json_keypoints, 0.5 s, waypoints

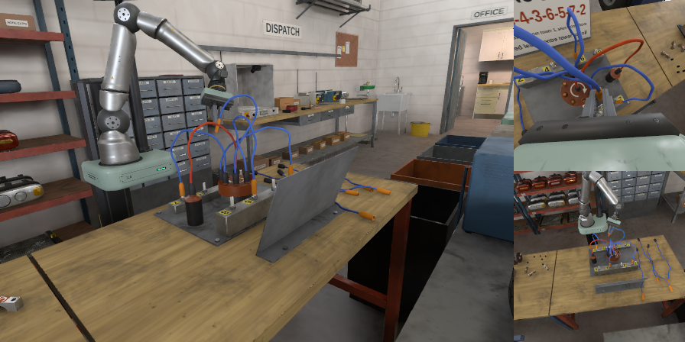R 418 207 311, 43 -42 -80, -36 -89 28, 10. Base. Camera 1250 -479 444, -66 69 -29, 73 68 -5
{"arm": {"points": [366.1, 257.9, 406.1, 423.4, 220.5, 306.3, 412.6, 193.6, 314.8]}, "base": [0.0, 0.0, 0.000]}

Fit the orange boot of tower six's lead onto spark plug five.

{"arm": {"points": [282.4, 231.8, 229.2, 353.5, 185.5, 143.8, 341.0, 169.9, 144.2]}}
